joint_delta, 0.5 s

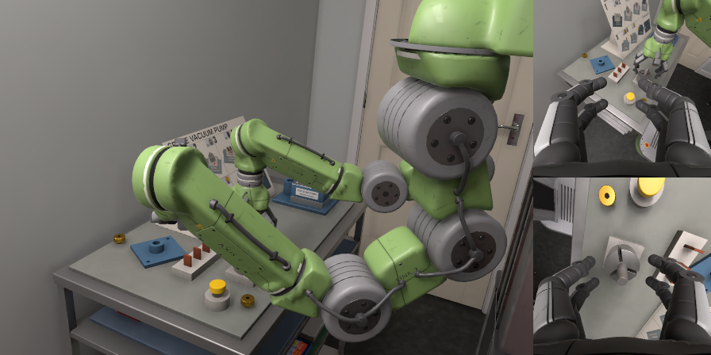R joints -21 -13 68 57 60 -147 62, 470 -44 116, 0 0 -100, 95 32 0, 74, tips 18 -45 146, 18 45 147, -18 45 147, -18 -45 147. L joints 34 -22 64 91 130 -152 104, 457 202 301, 43 -71 -55, -84 -54 5, 43, tips 18 30 146, 18 -30 147, -18 -30 147, -18 30 147. Torso joints 769. Base. Camera 25 784 644, 41 -84 -36, -89 -46 5

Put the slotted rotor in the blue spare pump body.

R516508447524465545449497t500503500i500498500m500498500r500502500 L500500500500500500500501t500500500i500500500m500500500r500500500
